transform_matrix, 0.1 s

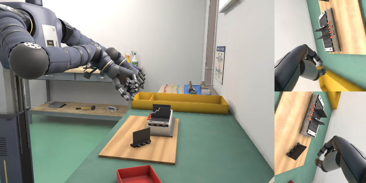R 506 -171 183, 45 -55 -70, 65 74 -17, 0, tips 16 35 123, 16 57 124, 6 43 74, -9 40 66, -21 39 59. L 515 154 173, 51 50 -70, -60 79 13, 6, tips 15 -32 125, 15 -61 125, 6 -44 74, -10 -40 66, -22 -39 59. Base. Camera 630 -1007 373, -11 97 -19, 99 12 1
right matrix: -0.615 0.646 0.451 0.506 0.377 0.744 -0.551 -0.171 -0.692 -0.169 -0.702 0.183; gripper: 0.000; thumb: 0.016 0.035 0.123; index: 0.016 0.057 0.124; middle: 0.006 0.043 0.074; ring: -0.009 0.040 0.066; little: -0.021 0.039 0.059
left matrix: -0.621 -0.596 0.510 0.515 -0.353 0.793 0.497 0.154 -0.700 0.129 -0.702 0.173; gripper: 0.006; thumb: 0.015 -0.032 0.125; index: 0.015 -0.061 0.125; middle: 0.006 -0.044 0.074; ring: -0.010 -0.040 0.066; little: -0.022 -0.039 0.059
base: 0.000 0.000 0.000

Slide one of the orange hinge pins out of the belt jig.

right matrix: -0.635 0.557 0.535 0.501 0.227 0.797 -0.560 -0.163 -0.739 -0.234 -0.632 0.175; gripper: 0.007; thumb: 0.015 0.031 0.124; index: 0.016 0.062 0.125; ring: -0.010 0.040 0.067
left matrix: -0.627 -0.502 0.595 0.511 -0.197 0.842 0.503 0.149 -0.754 0.198 -0.627 0.163; gripper: 0.007; thumb: 0.015 -0.031 0.125; index: 0.015 -0.062 0.126
